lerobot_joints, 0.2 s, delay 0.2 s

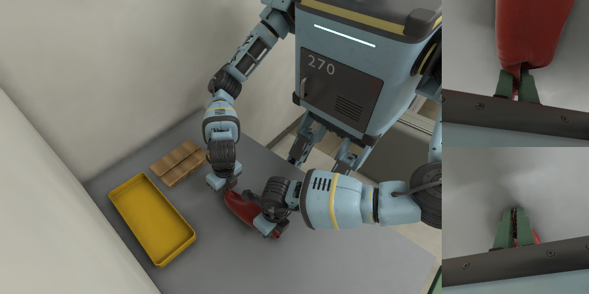R joints 60 13 -62 78 46 -94 140, 481 -73 12, 0 -1 -100, -100 -4 0, 7. L joints 89 24 -107 85 78 -66 -24, 473 124 12, 0 0 -100, -100 -3 0, 9. Torso joints 493. Base. Camera 764 311 772, -39 -54 -74, -77 64 -6
{"right_j1.pos": 60.5, "right_j2.pos": 13.0, "right_j3.pos": -61.7, "right_j4.pos": 77.7, "right_j5.pos": 45.6, "right_j6.pos": -94.2, "right_j7.pos": 140.2, "right_grip.pos": 6, "left_j1.pos": 89.4, "left_j2.pos": 24.5, "left_j3.pos": -107.4, "left_j4.pos": 84.6, "left_j5.pos": 78.5, "left_j6.pos": -66.0, "left_j7.pos": -23.6, "left_grip.pos": 8, "t1.pos": 493.2, "forward.pos": 0.0, "left.pos": 0.0, "turn_left.pos": 0.0}

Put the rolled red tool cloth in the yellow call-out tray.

{"right_j1.pos": 60.9, "right_j2.pos": 13.4, "right_j3.pos": -61.3, "right_j4.pos": 79.0, "right_j5.pos": 46.1, "right_j6.pos": -95.5, "right_j7.pos": 140.6, "right_grip.pos": 6, "left_j1.pos": 90.7, "left_j2.pos": 24.8, "left_j3.pos": -107.9, "left_j4.pos": 85.8, "left_j5.pos": 79.4, "left_j6.pos": -66.3, "left_j7.pos": -23.2, "left_grip.pos": 4, "t1.pos": 493.2, "forward.pos": 0.0, "left.pos": 0.0, "turn_left.pos": 0.0}
